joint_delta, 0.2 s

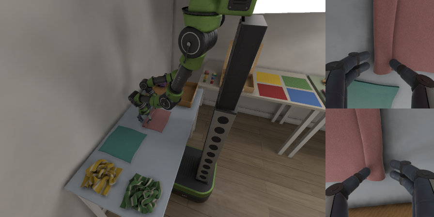R joints -16 15 58 11 -109 16, 452 -94 842, 3 0 -100, 100 0 3, 35, tips 0 -26 146, 12 26 147, -12 26 147. L joints -17 13 60 11 -110 18, 441 92 841, 3 0 -100, -100 0 -3, 35, tips 0 26 146, 12 -26 147, -12 -25 147. Torso joints 816. Base. Camera -20 869 1760, 27 -70 -66, -93 -36 0

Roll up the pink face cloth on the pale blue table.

R503528441502509493501t500500500i500500500m500500500 L505529440502510491499t500500500i500501500m500501500
